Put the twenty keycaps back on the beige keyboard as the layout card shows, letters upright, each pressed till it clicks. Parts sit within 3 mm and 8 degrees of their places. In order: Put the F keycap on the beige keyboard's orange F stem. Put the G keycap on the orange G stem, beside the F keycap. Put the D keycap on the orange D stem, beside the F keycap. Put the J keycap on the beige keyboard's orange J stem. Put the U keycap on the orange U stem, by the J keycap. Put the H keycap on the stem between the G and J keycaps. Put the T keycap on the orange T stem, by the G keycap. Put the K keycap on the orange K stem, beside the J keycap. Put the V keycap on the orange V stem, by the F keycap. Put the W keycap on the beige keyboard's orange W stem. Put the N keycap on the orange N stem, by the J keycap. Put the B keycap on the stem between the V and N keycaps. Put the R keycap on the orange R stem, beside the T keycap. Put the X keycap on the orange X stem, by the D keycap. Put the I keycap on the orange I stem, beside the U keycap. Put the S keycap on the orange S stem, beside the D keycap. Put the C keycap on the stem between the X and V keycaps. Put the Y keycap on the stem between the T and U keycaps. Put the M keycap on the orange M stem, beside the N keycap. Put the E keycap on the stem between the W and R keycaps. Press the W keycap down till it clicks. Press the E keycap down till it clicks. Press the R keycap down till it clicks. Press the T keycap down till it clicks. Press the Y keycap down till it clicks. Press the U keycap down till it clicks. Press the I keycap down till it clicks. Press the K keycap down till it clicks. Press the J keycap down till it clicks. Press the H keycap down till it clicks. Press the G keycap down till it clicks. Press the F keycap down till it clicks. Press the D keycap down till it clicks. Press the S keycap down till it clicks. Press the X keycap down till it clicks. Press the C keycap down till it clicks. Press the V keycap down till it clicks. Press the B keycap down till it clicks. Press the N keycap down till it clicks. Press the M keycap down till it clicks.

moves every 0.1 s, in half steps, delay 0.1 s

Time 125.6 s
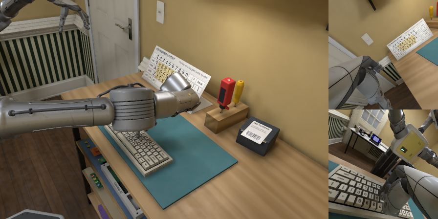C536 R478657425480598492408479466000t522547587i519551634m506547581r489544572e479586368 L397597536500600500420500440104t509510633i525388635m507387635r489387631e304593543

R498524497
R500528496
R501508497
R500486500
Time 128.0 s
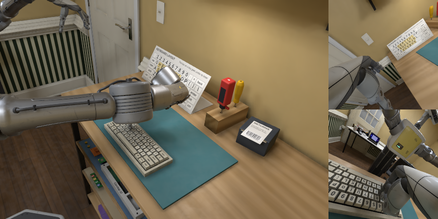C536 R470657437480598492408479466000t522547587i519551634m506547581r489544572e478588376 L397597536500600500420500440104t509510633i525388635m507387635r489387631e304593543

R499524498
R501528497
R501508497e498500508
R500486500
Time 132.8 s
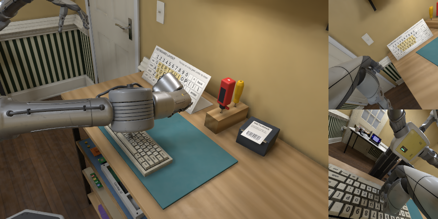C536 R472658425480598493409478465000t522547587i519551634m506547581r489544572e479586366 L397597536500600500420500440104t509510633i525388635m507387635r489387631e303593543

R500508500
R502488496i499500500
R512486485
R518492472i500501501
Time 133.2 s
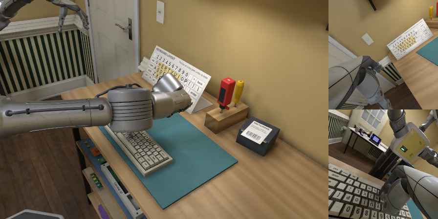C536 R472658425480598492409478465000t522547587i519551634m506547581r489544572e479587366 L397597536500600500420500440104t509510633i525388635m507387635r489387631e304593543

R510504475
R501512487
R501524497
R500528500
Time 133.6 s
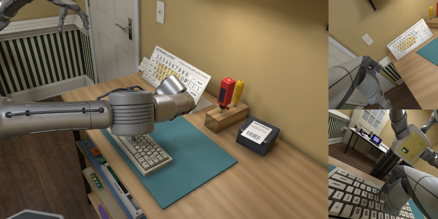C536 R474658421480598493409478465000t522547587i519550634m506547581r489544572e480586363 L397597536500600500420500440104t509510633i525388635m507387635r489387631e303593543

R500508500i499502501e499500506
R502486496e499486498
R511486484i499503501
R518492472i500501500
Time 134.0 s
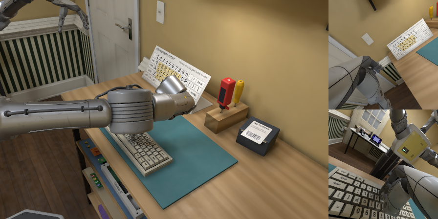C536 R475657421480598492409479465000t522547587i519551634m506547581r489544572e480586363 L397597536500600500420500440104t509510633i525388635m507387635r489387631e304593543

R511506476
R502512489i500499500
R499524498i500499500
R500530500
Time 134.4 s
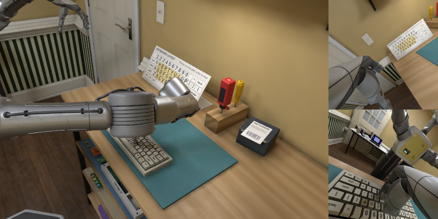C536 R477658417480598493409478465000t522547587i519552634m506547581r489544572e480585361 L397597536500600500420500440104t509510633i525388635m507387635r489387631e303593543

R499508498
R502486496i500502501
R503476486
R502470473
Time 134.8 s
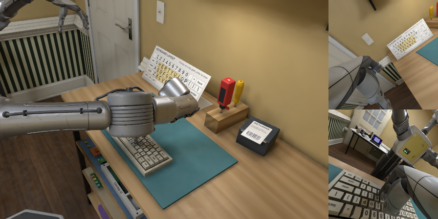C536 R477657417480598492409478465000t522547587i519551634m506547581r489544572e480586361 L397597536500600500420500440104t509510633i525388635m507387635r489387631e304593543

R503462446
R509452425
R512450416
R514450415e489464435
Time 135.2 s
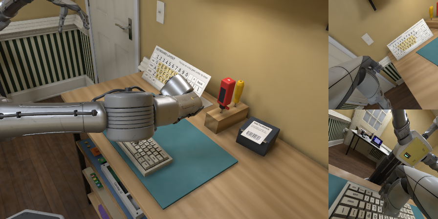C536 R479650407480598493409479465000t522547587i519551634m506547581r489544572e480580350 L397597536500600500420500440104t509510633i525388635m507387635r489387631e303593543

R514448415
R512448416
R511448417
R510450420
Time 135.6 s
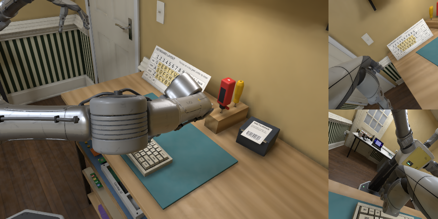C536 R482639390480598493409479465000t522547587i519551634m506547581r489544572e477572335 L397597536500600500420500440104t509510633i525388635m507387635r489387631e303593543

R509462437
R506476461
R502488484
R500494496
